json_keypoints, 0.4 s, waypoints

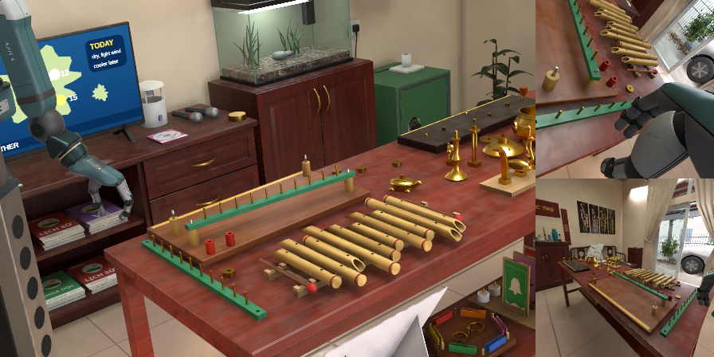R 100 484 920, -4 -2 -100, 17 99 -3, 37, tips 15 21 124, 24 73 126, 6 73 125. Base. Camera 1563 1099 1551, -92 -16 -36, -14 99 -10
{"arm": {"points": [105.4, 485.9, 1040.3, 95.5, 455.5, 921.2, 105.2, 511.5, 919.7], "thumb": [15.0, 21.0, 124.1], "index": [23.8, 72.9, 125.6], "middle": [6.4, 72.8, 125.4]}, "base": [0.0, 0.0, 0.000]}

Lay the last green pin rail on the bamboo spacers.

{"arm": {"points": [104.8, 486.7, 1040.0, 95.5, 456.0, 921.0, 104.9, 511.9, 919.3], "thumb": [15.0, 21.1, 124.1], "index": [23.8, 72.8, 125.5], "middle": [6.3, 72.8, 125.5]}, "base": [130.1, 16.4, 0.261]}
